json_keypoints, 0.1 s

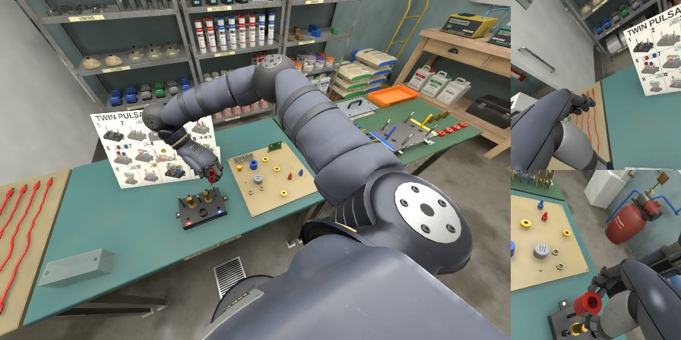R 479 -152 153, 1 -1 -100, -91 -42 0, 29, tips 15 25 124, 24 69 125, 6 69 126, -10 42 56, -22 42 51. L 574 264 348, 0 0 -100, -100 0 0, 96, tips 15 12 123, 21 -106 124, 4 -106 125, -13 -107 122, -28 -104 102. Base. Head -39 51. Camera 110 -48 606, 49 -39 -78, -63 -78 0
{"right": {"points": [478.4, -151.1, 272.6, 501.4, -142.2, 152.7, 457.3, -162.6, 152.6], "thumb": [14.8, 25.3, 124.2], "index": [24.4, 69.2, 125.3], "middle": [5.9, 68.5, 125.6], "ring": [-10.3, 42.1, 56.1], "little": [-21.9, 41.8, 50.6]}, "left": {"points": [574.0, 264.2, 468.1, 516.0, 264.3, 348.1, 632.0, 264.3, 348.1], "thumb": [15.1, 12.0, 123.1], "index": [21.1, -105.7, 124.2], "middle": [4.0, -106.2, 125.3], "ring": [-12.5, -106.9, 121.5], "little": [-28.1, -104.4, 102.2]}, "base": [0.0, 0.0, 0.000], "head": [-0.678, 0.890]}

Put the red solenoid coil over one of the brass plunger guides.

{"right": {"points": [486.2, -99.7, 286.5, 502.9, -93.4, 166.6, 472.0, -107.8, 166.4], "thumb": [15.3, 37.0, 121.4], "index": [23.6, 63.3, 124.1], "middle": [5.7, 62.6, 123.9], "ring": [-10.5, 42.3, 55.8], "little": [-21.4, 41.3, 51.3]}, "left": {"points": [573.7, 264.7, 468.0, 515.7, 264.6, 348.0, 631.7, 264.7, 348.0]}, "base": [-0.1, 0.0, 0.000], "head": [-0.675, 0.889]}
